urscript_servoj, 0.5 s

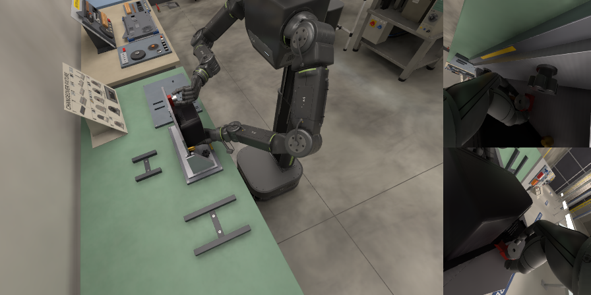R joints 44 29 -74 124 -20 -51 -29, 504 40 1178, 100 -1 1, 1 99 -16, 22, tips 13 14 104, 14 61 105, 6 36 55, -8 34 49, -18 34 44. L joints 24 43 -73 103 -51 -31 -26, 506 108 963, 100 2 8, -6 80 60, 21, tips 13 -16 104, 12 -62 105, 6 -36 58, -8 -33 52, -18 -33 46. Torso joints 892. Base. Camera 522 691 1701, -13 -56 -82, -92 38 -11
servoj([0.7657, 0.5142, -1.2832, 2.1627, -0.3570, -0.8818, -0.5134]) # right
rq_move(185) # right
set_thumb([0.013, 0.014, 0.104]) # right
set_index([0.014, 0.061, 0.105]) # right
set_middle([0.006, 0.036, 0.055]) # right
set_ring([-0.008, 0.034, 0.049]) # right
set_little([-0.018, 0.034, 0.044]) # right
servoj([0.4247, 0.7577, -1.2784, 1.7947, -0.8821, -0.5346, -0.4505]) # left
rq_move(190) # left
set_thumb([0.013, -0.016, 0.104]) # left
set_index([0.012, -0.062, 0.105]) # left
set_middle([0.006, -0.036, 0.058]) # left
set_ring([-0.008, -0.033, 0.052]) # left
set_little([-0.018, -0.033, 0.046]) # left
set_torso([0.892])
set_base([0.000, 0.000, 0.0000])

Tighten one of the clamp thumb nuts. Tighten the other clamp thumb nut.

servoj([0.8662, 0.5172, -1.3367, 2.1745, -0.2037, -0.9727, -0.6424]) # right
rq_move(189) # right
set_thumb([0.013, 0.015, 0.104]) # right
set_index([0.013, 0.062, 0.105]) # right
set_middle([0.006, 0.036, 0.061]) # right
set_ring([-0.008, 0.034, 0.055]) # right
set_little([-0.018, 0.033, 0.048]) # right
servoj([0.3307, 0.7504, -1.1639, 1.7548, -1.1164, -0.4060, -0.1841]) # left
set_middle([0.006, -0.036, 0.062]) # left
set_ring([-0.008, -0.034, 0.055]) # left
set_little([-0.018, -0.033, 0.049]) # left
set_base([0.000, 0.000, 0.0002])
